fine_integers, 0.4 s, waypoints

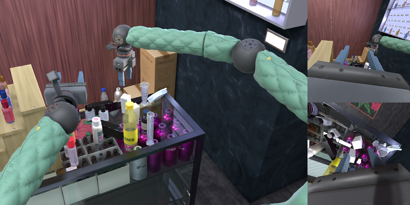R 1007 102 179, 0 0 -100, 64 -77 0, 56. L 750 384 409, 94 -34 1, -34 -94 0, 56. Base. Camera -106 534 916, 72 -37 -59, -45 -89 2
100675,10165,17944,29508,10697,-54,5552,75037,38421,40859,20246,-3584,20372,5608,0,0,0

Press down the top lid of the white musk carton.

100663,10189,18313,29522,10699,-59,5552,75062,38403,40842,20233,-3604,20392,5608,-2,1,-2
